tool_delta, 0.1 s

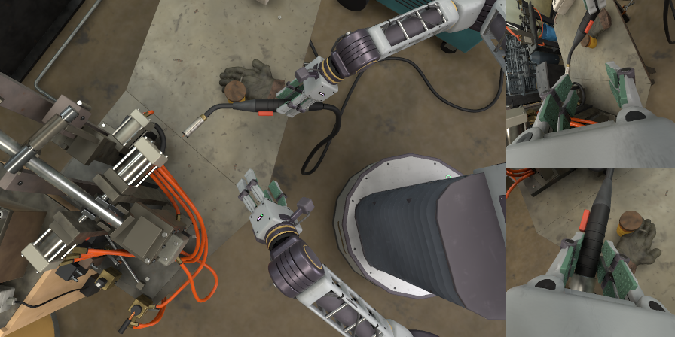R 89 902 291, -58 78 -24, -2 28 96, 34. L 10 789 59, -27 69 67, 76 58 -30, 60. Camera 1082, 0 99 13, 100 0 0

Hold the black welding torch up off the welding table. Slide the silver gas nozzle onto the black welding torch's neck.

R514492514488506510466 L500500500
